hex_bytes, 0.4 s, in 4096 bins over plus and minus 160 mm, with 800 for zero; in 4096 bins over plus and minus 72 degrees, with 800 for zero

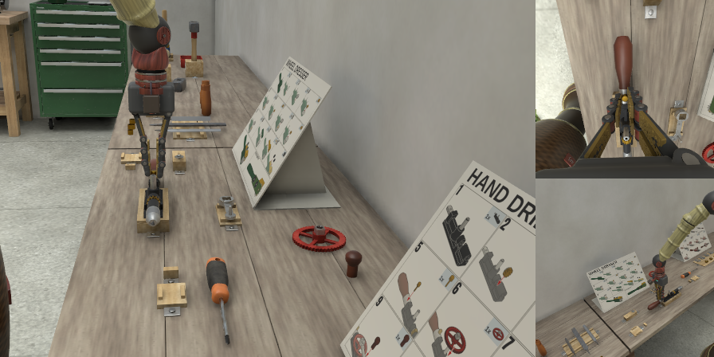R -229 402 1162, 0 100 -1, 98 0 18, 11. Base. Camera 1255, 1 34 94, 100 -4 0

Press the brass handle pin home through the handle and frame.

80280479B800800800FFF800800800
